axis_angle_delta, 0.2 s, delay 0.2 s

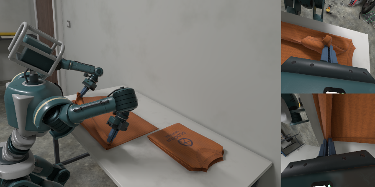R 300 -246 844, -50 0 -86, 86 -1 -50, 4. L 385 259 900, -68 1 -73, 1 100 1, 3. Base. Camera -230 -1034 1491, 63 69 -37, 76 -65 8

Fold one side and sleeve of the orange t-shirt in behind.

right position: 0.4 -0.1 -0.3; rotation: 0.06 1.00 -0.02 2.3; gripper: 0.6
left position: 2.5 0.0 -2.2; rotation: -0.18 0.98 0.04 1.0; gripper: 0.0
base: 0.0 0.0 0.0
